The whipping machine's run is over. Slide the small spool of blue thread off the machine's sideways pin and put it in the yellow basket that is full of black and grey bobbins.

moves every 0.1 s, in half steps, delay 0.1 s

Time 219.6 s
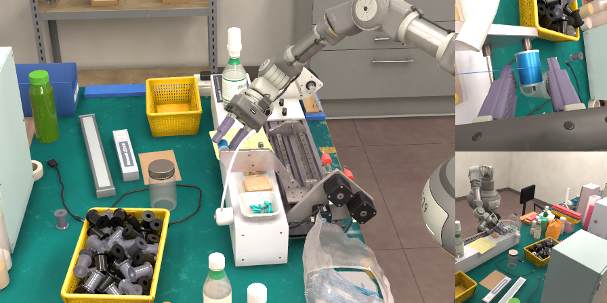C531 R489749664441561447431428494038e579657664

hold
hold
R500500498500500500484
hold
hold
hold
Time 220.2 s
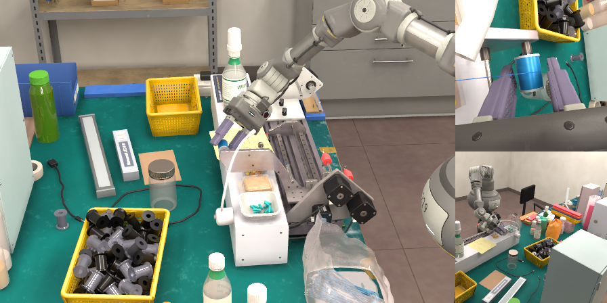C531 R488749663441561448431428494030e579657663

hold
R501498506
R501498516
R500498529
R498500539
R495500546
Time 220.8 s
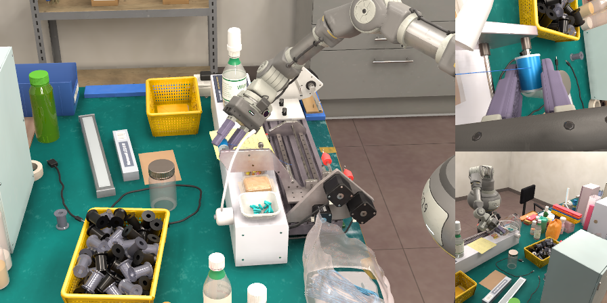C531 R488749665441561448431428494026e579658663

R494500548
R495500546
R496500538
R497500525
R499498515
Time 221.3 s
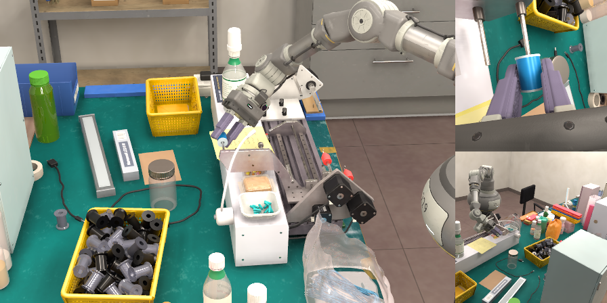C531 R487749673441561447431428494026e578664664

hold
hold
hold
hold
R488490501495508497500
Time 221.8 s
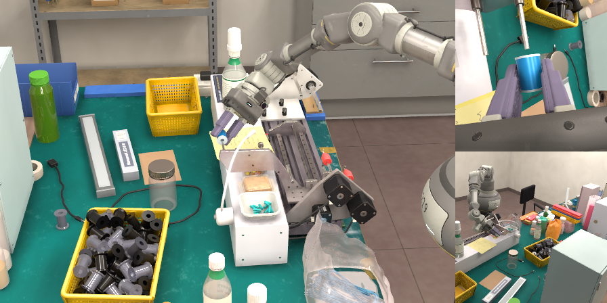C531 R487749675441561448431428494026e578666664

R473480500491516496500
R454466497484526491500
R441458492481534490500
R432456488477540488500
R426456479475544489500
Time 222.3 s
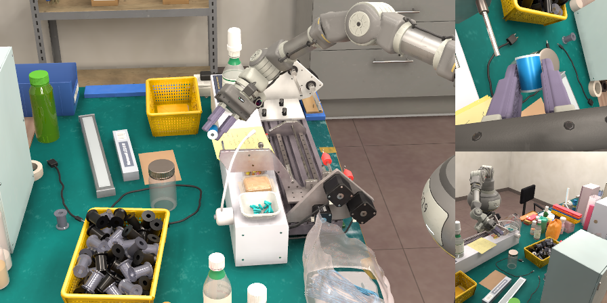C531 R480744675437560451428431509026e576665662

R425460473475546487500
R426464467475546487500
R429472462475544487500
R429476456475544487500
R433482453475544487500
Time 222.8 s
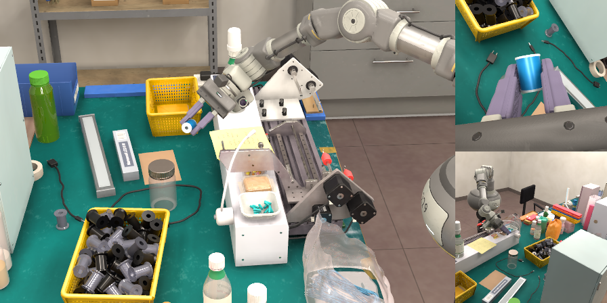C531 R466738669429558461430442542026e571660656

R434488447475546487500
R437494444475546487500
R439498441475544487500
R442506441475544487500
R446512438475544487500
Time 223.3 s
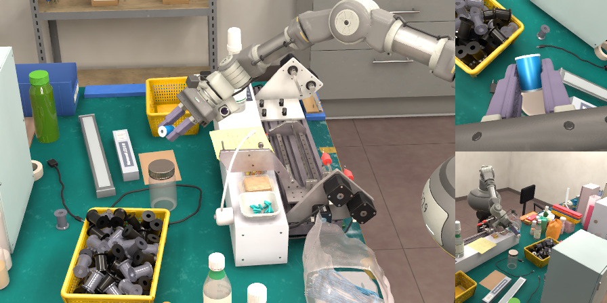C531 R453736659424559473442458570026e565657648

R448518437477546487500
R452524437477546487500
R456530436477544487500
R460534437475544489500
R468534445478538490500
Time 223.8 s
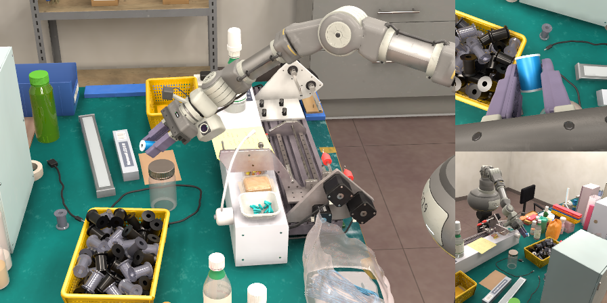C531 R443741647424563486464476590026e557658636

R476530456482532492500
R486520472
R493510485
hold
R500500498500502500500
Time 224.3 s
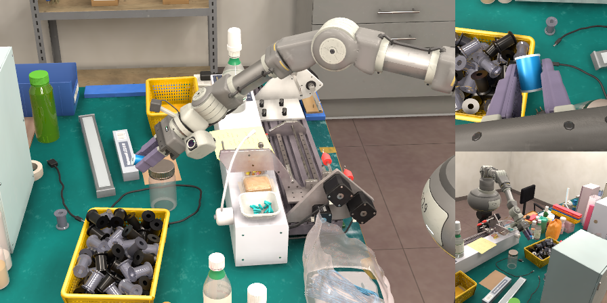C531 R439745640425565493479487597026e552661626

hold
hold
hold
R487500476500504502500
R473500450499510504500
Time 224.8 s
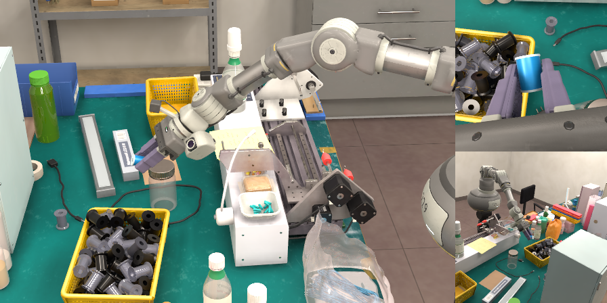C531 R439745640425565493480487597026e552661626

R454504420499516506500
R445506403499520506500
R441514396501518506500
R439518394501516506500
R448528407501512506500
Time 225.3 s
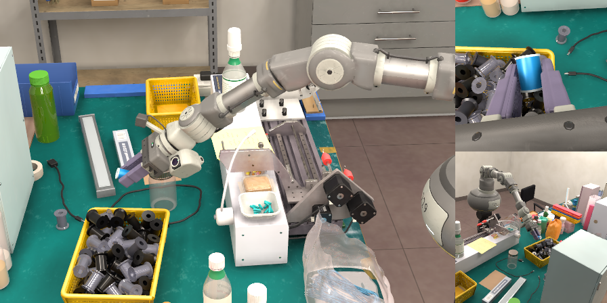C531 R430747625423563501490487599026e548666614

R458534425
R473528450501502504500
hold
R495508487
hold
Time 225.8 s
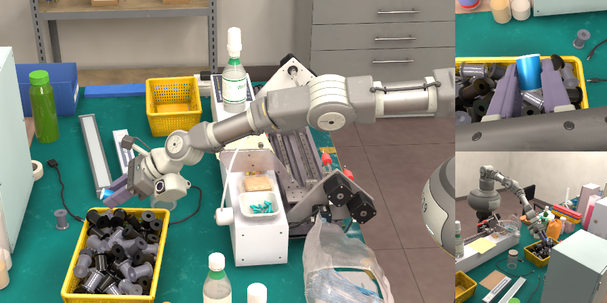C531 R424752614421562504494486599026e546681598

hold
hold
hold
R500508502e500510500
R500522500e500524500
R500542500e500544500
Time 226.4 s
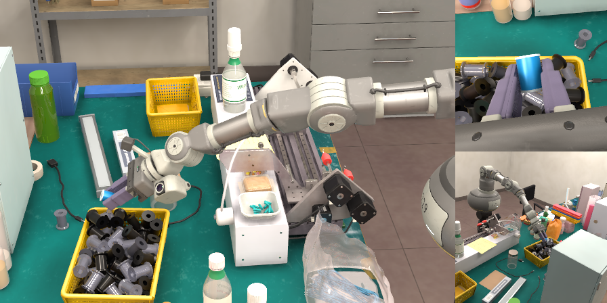C531 R424753613421561504494486599026e546682598

R500558500e500562500
R500570500e502574502
R500570500e502574502
R500566500e500570502
R500560500e500562500
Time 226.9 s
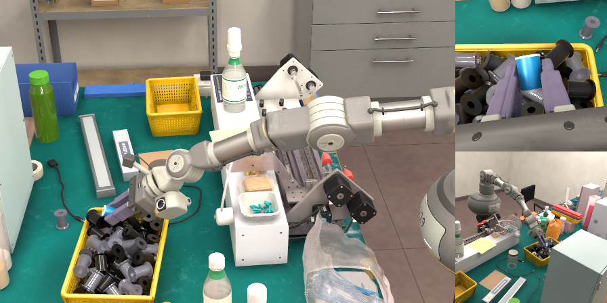C531 R424765613421561504494486599026e546694598

R502558500e500558498
R502552500e498552498
R500540500e500538498
hold
hold
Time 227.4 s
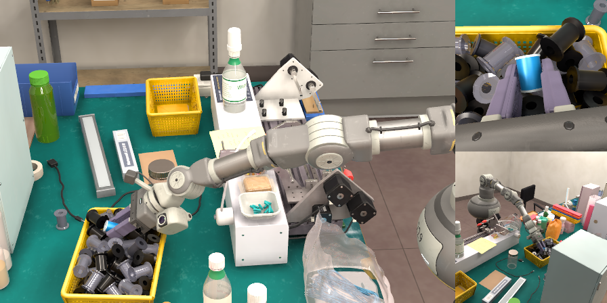C531 R424776613421561504494486599026e546705598

hold
R502500500
hold
hold
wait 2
R500500500500500500511
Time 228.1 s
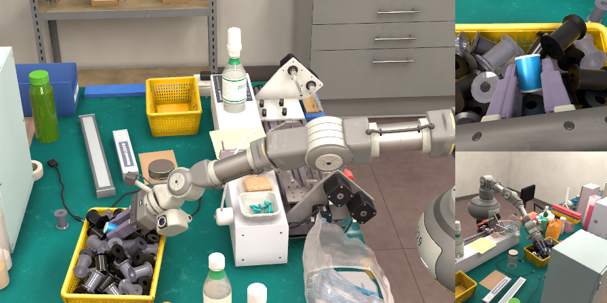C531 R424776613421561504494486599026e546706598

hold
hold
hold
hold
hold
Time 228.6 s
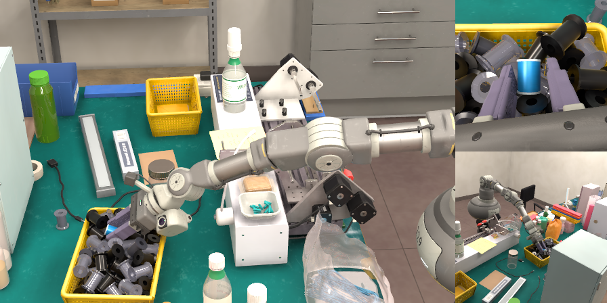C531 R424776613421561504494486599037e546706598

R502488500500498500500
R502472500500496500500
R502444500500492500500
R502416498500488500500
R502390498500486500500
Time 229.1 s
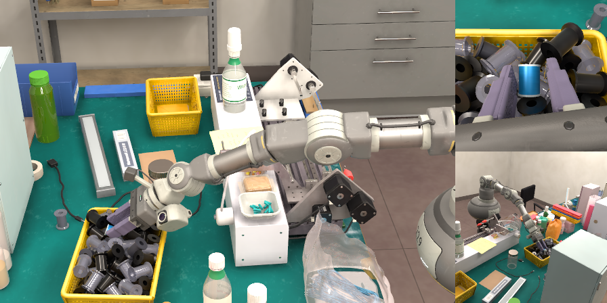C531 R424772613421561502491486599037e546702598

R501368496500482500500
R501366496500482498500
R501380496500484498500
R502412498500488498500
R502448498
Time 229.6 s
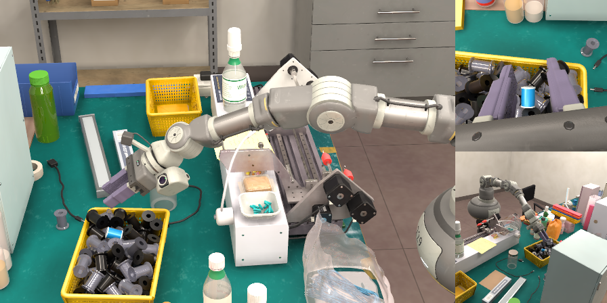C531 R424748613421561493481486597037e547683600

R502476500500496500500
hold
hold
hold
hold
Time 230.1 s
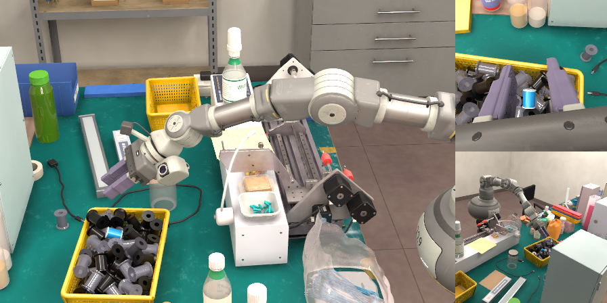C531 R424744612422562491478486597037e548679600

hold
hold
hold
hold
hold
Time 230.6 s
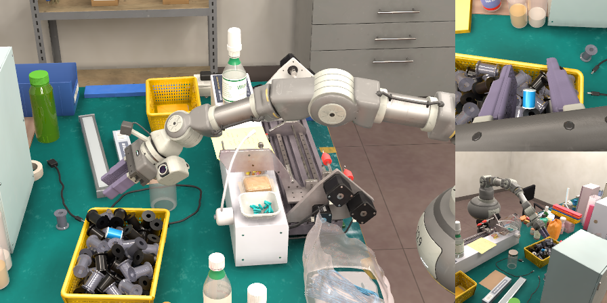C531 R424744612422562491478486597037e548679600

hold
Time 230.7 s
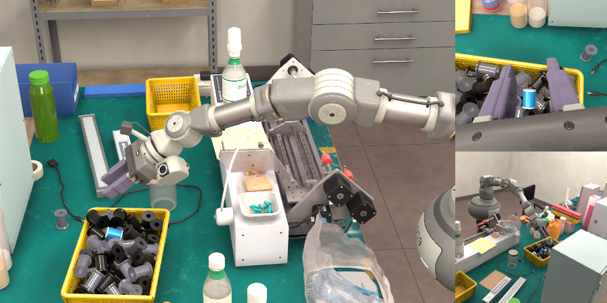C531 R424744612422562491478486597037e548679600

hold
R500498500
done
